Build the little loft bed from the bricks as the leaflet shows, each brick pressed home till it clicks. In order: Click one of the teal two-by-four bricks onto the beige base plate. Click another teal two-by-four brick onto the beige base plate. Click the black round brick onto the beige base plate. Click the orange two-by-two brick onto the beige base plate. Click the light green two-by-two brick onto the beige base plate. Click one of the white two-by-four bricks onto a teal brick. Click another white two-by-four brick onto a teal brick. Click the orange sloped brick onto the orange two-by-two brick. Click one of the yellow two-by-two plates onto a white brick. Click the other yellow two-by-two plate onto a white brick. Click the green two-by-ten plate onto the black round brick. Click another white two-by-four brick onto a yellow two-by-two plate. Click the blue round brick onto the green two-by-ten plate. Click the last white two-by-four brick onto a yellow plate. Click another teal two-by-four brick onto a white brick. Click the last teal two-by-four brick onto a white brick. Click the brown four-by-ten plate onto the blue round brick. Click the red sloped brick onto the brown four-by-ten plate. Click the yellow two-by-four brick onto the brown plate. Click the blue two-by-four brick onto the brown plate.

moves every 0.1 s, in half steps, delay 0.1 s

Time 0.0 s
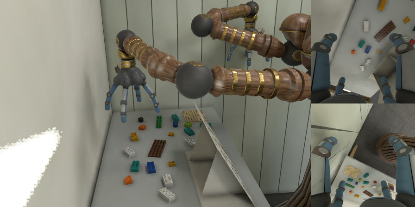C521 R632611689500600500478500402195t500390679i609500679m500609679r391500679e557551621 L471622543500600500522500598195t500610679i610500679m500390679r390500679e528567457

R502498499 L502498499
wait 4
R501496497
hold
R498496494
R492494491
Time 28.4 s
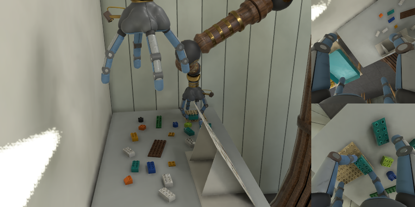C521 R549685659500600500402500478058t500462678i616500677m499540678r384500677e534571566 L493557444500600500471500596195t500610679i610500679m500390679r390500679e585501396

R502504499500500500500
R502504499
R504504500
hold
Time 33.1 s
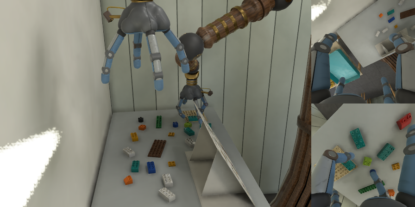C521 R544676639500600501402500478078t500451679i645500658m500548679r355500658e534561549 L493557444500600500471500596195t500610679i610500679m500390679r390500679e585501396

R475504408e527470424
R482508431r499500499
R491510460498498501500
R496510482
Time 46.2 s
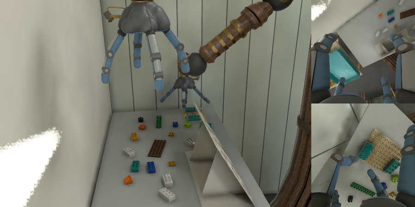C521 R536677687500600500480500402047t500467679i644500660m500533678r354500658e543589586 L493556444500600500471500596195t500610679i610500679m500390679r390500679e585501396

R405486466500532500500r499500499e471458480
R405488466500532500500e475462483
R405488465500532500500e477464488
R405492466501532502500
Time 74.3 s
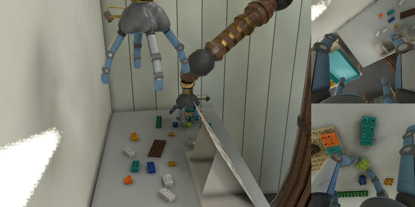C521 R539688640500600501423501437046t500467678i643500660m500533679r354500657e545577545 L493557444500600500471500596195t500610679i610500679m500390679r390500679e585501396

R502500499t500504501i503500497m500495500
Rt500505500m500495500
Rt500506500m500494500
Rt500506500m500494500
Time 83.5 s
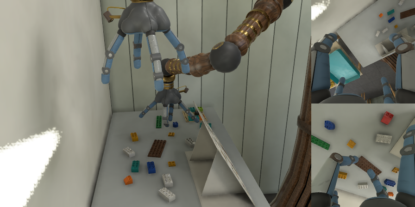C521 R509664595499600501471500404046t500467678i644500659m500532679r354500657e562563510 L493557443500600500471500596195t500610679i610500679m500390679r390500679e585501396

R461492366498526501500e534458454
R469496365498526501500e536464459
R475502364498526501500e538470463
R484506364498524501500e540476466
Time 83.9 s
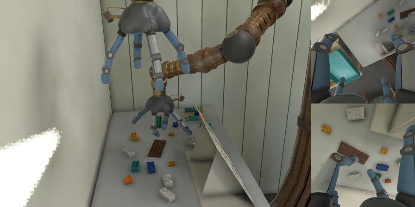C521 R500662565500600501452501412046t500467678i644500659m500532679r354500657e571552499 L493557443500600500471500596195t500610679i610500679m500390679r390500679e585501396

R493510365500522500500e539484471
R500514361500522500500e540486473
R507520362498522501500e538496478
R513524364498522501500e538504482
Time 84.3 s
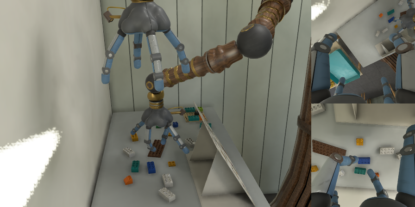C521 R497665534500600501437501422046t500467678i644500659m500532679r354500657e581547491 L493557443500600500471500596195t500610679i610500679m500390679r390500679e585501396

R518528366498520501500e534510487
R521534369498518501500e532518492
R522540375498518501500
R520538405498514501500
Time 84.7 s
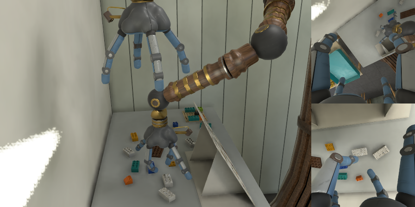C521 R501671504500600501425501433046t500467678i644500659m500532679r354500657e590549487 L493557443500600500471500596195t500610679i610500679m500390679r390500679e585501396

R513530446498508501500
R507520477
R504510494
R501504502
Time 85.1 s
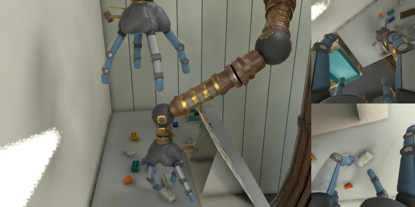C521 R504679489500600501421501439046t500467678i644500659m500532679r354500657e593553487 L493557443500600500471500596195t500610679i610500679m500390679r390500679e585501396

R501500502
hold
hold
hold
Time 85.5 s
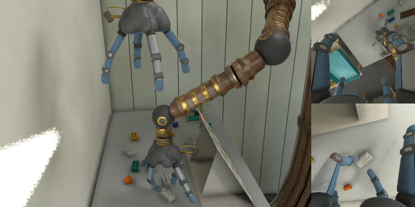C521 R504679488500600501421500439046t500467678i644500659m500532679r354500657e593553488 L493557443500600500471500596195t500610679i610500679m500390679r390500679e585501396

R502500504
hold
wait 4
R502496504
hold
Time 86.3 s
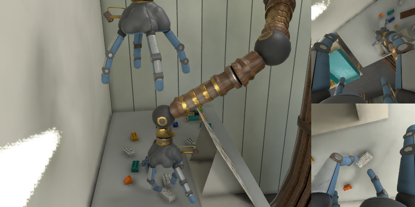C521 R504680488500600501421500439046t500467678i644500659m500532679r354500657e593553488 L493557443500600500471500596195t500610679i610500679m500390679r390500679e585501396

hold
hold
R501504502
R503510501
R503516501500502500500
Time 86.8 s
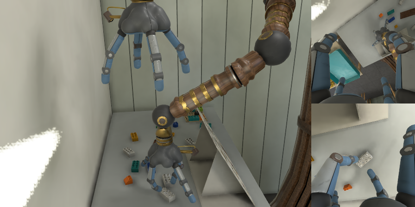C521 R504680488500600501421500439046t500467678i644500659m500532679r354500657e593553488 L493557443500600500471500596195t500610679i610500679m500390679r390500679e585501396

R503520501
R503524503
R503524503
R502516504
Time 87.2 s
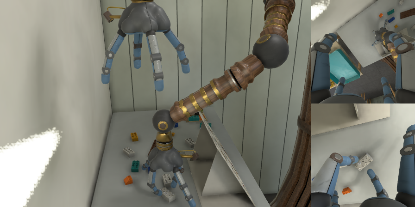C521 R504684488500600501420501439046t500467678i644500659m500532679r354500657e592556489 L493557443500600500471500596195t500610679i610500679m500390679r390500679e585501396

R501508502
R501504502
hold
hold
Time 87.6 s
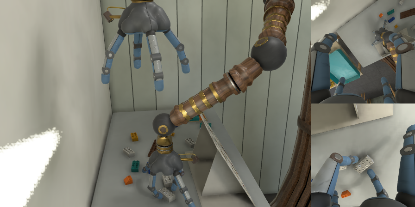C521 R504687488500600501420501439046t500467678i644500659m500532679r354500657e591558490 L493557443500600500471500596195t500610679i610500679m500390679r390500679e585501396

hold
Rt500504500i502500498m500496500
R501500502
Rt500504500m500495500
Rt500504500m500495500
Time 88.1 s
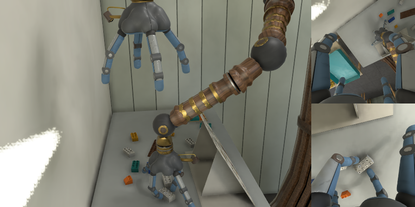C521 R504688488500600501420500439039t500470678i643500660m500529679r354500657e591558490 L493557443500600500471500596195t500610679i610500679m500390679r390500679e585501396

Rm500495500
Rt500504500m500495500
Rt500504500m500495500
Rt500504500m500495500
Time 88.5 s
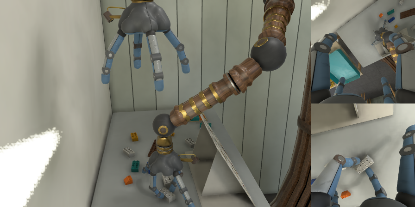C521 R504688488500600501420500439030t500475678i643500660m500524679r354500657e591558490 L493557443500600500471500596195t500610679i610500679m500390679r390500679e585501396

Rt500503498i502500498m500494497r501500501
R502498504t500510494i499500501m500483490r505500505
R502492504t500518489i496500504m500473482r508500506
R502482504t500520488i493500506m500472482r508500506
R503470501i492500506r508500506
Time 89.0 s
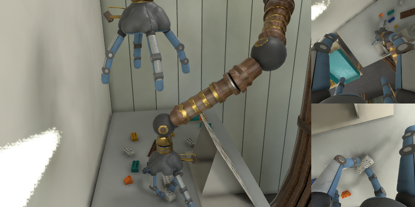C521 R504687488500600501420500439025t500476678i641500662m500521678r358500661e591558490 L493557443500600500471500596195t500610679i610500679m500390679r390500679e585501396

R503464501i492500506m500474484r508500506
R500468504t500520489i493500505r508500505
R500478513i494500504r508500505
R498480529500498500500r508500505
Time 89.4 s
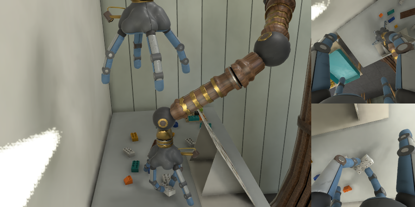C521 R504681488500600501420500439025t500476678i632500669m500521677r369500669e592553488 L493557443500600500471500596195t500610679i610500679m500390679r390500679e585501396

R497478550500496500500r508500505
R496478579500496500500i497500501r509500505
R496482601500494500500e477500508
R494486613499492498500i496500502r504500502e469504514
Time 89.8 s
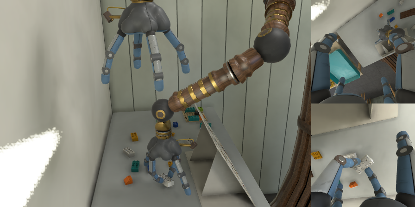C521 R503676499500600501422500438025t500476678i627500672m500520677r379500675e591550487 L493557443500600500471500596195t500610679i610500679m500390679r390500679e585501396

R495490614499490498500i494500503r503500501e466510518
R498494611500490500500
R501496612502490499500t500520488i495500502r502500501
R503498613502488499500i496500502r501500500
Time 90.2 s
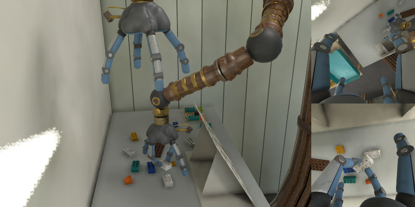C521 R502674523500600500427500432025t500476678i621500675m500520677r384500677e586551490 L493557443500600500471500596195t500610679i610500679m500390679r390500679e585501396

R504498615501486502500
R508500613500486500500e468530530
R511500611502486499500
R516500612502484499500
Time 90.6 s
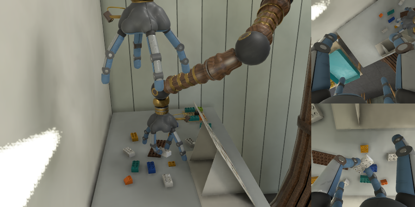C521 R502674548500600500434500425025t500476678i617500677m500521677r385500677e578555495 L493557443500600500471500596195t500610679i610500679m500390679r390500679e585501396

R520500610500484500500
R522500611500482500500e467536539
R526500609500482500500e473542541
R531500607500480500500i499500500m500475485
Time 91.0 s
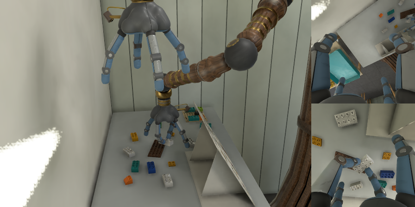C521 R506674572500600500444500417025t500476678i617500677m500521677r385500677e571561502 L493557443500600500471500596195t500610679i610500679m500390679r390500679e585501395

R538500606501480502500
R542500606501480502500
R545500603500480500500e479548549
R549500601500480500500e482550552
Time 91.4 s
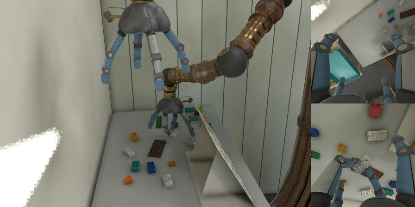C521 R514674595499600501458500409025t500476678i616500677m500521677r385500677e566570512 L493557443500600500471500596195t500610679i610500679m500390679r390500679e585501395

R550500600500480500500e486550555
R552498599500480500500
R554498598502480499500
R554500598500480500500
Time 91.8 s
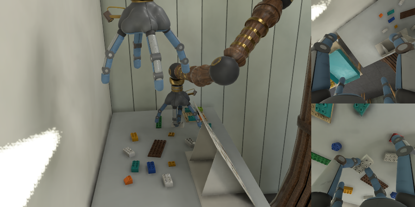C521 R524674617500600500473500404025t500476678i616500677m500521677r385500677e563581523 L493557443500600500471500596195t500610679i610500679m500390679r390500679e585501396

R552500599500482500500e490550573
R549498601500482500500
R544498601501482502500
R537500591501486502500
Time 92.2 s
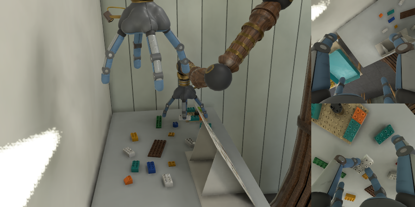C521 R535674639500600500488500401025t500476678i616500677m500521677r385500677e560591539 L493557443500600500471500596195t500610679i610500679m500390679r390500679e585501396

R531500576502490499500e497530565
R519498555502494499500e500522548
R512498536501496502500
R506498517
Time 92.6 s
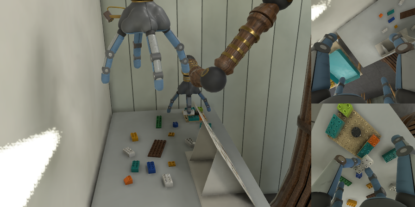C521 R542674656500600500497500400025t500476678i616500677m500521677r385500677e559598554 L493556444500600500471500596195t500610679i610500679m500390679r390500679e585501396

hold
R502498499
hold
hold
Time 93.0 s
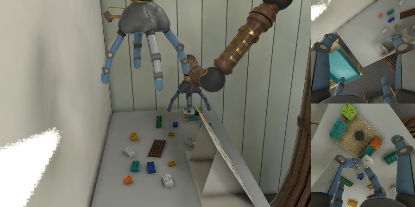C521 R542674658499600500497500400025t500476678i616500677m500521677r385500677e558598556 L493557444500600500471500596195t500610679i610500679m500390679r390500679e585501396

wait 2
R501500497
hold
R502498499
hold
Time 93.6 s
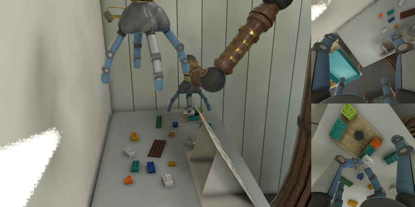C521 R542675658499600500497500400025t500476678i616500677m500521677r385500677e559598556 L493557444500600500471500596195t500610679i610500679m500390679r390500679e585501396

hold
R506498513500498500500t500521488m500476486
R510500531500496500500
R513500553500494500500
R515502570500492500500
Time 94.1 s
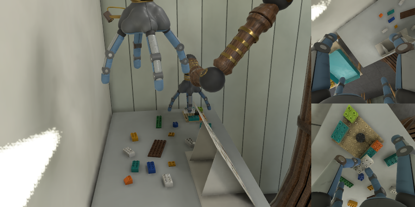C521 R543674661500600500499500400025t500477678i616500677m500521678r385500677e558599559 L493557443500600500471500596195t500610679i610500679m500390679r390500679e585501396

R518504591500492500500e494516587
R516506603501492502500e496514597
R512512593501494502500
R507516574501494502500
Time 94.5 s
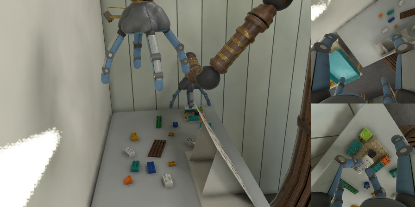C521 R546676680500600500505500400025t500477678i616500677m500521678r385500677e556602577 L493557444500600500471500596195t500610679i610500679m500390679r390500679e585501396

R504512542
R503506516
R501502502
R502500499
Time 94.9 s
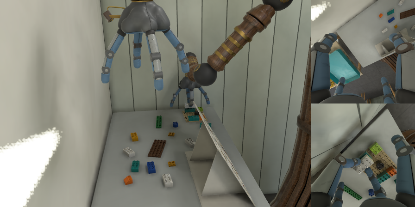C521 R547679691500600499508499400025t500477678i616500677m500521678r385500677e556602588 L493556444500600500471500596195t500610679i610500679m500390679r390500679e585501396

hold
R500500500
hold
R502498499
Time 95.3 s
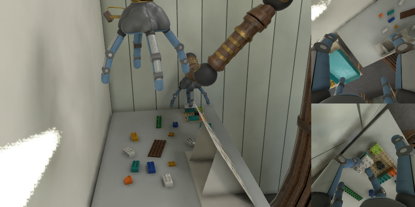C521 R547679691500600500508500400025t500477678i616500677m500521678r385500677e556602588 L493557444500600500471500596195t500610679i610500679m500390679r390500679e585501396

hold
hold
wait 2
R501500497506502499500
R503502497512502501500
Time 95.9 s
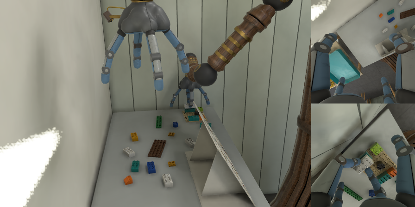C521 R547679691499600500508500400025t500477678i616500677m500521678r385500677e556602588 L493557444500600500471500596195t500610679i610500679m500390679r390500679e585501396

R503502497
R504504498503500501500
R504504500
R502504499
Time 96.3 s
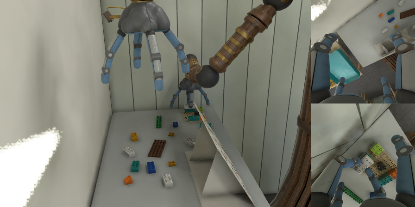C521 R546680691499600505507505400025t500477678i616500677m500521678r385500677e557603584 L493557444500600500471500596195t500610679i610500679m500390679r390500679e585501396

R502504499
R502504499
hold
hold
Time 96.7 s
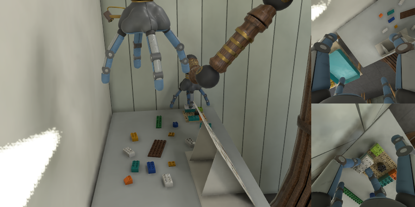C521 R547681691499600505507505400025t500477678i616500677m500521678r385500677e558604584 L493556444500600500471500596195t500610679i610500679m500390679r390500679e585501396

hold
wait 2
R502510499
R502516499
R502520499
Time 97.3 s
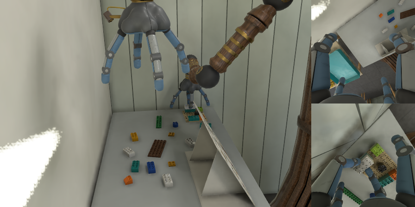C521 R547681691499600506507506400025t500477678i616500677m500521678r385500677e558604584 L493557444500600500471500596195t500610679i610500679m500390679r390500679e585501396

R502526499
R502530499t500518490m500472483
R502530499
R502530499
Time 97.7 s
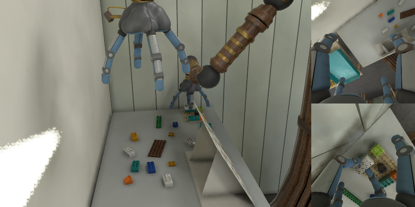C521 R547683691499600506507506400025t500476678i616500677m500520676r385500677e558604584 L493557443500600500471500596195t500610679i610500679m500390679r390500679e585501396

hold
hold
hold
R503514501t500510495m500487494
R503504501t500499500m500499500e504504500
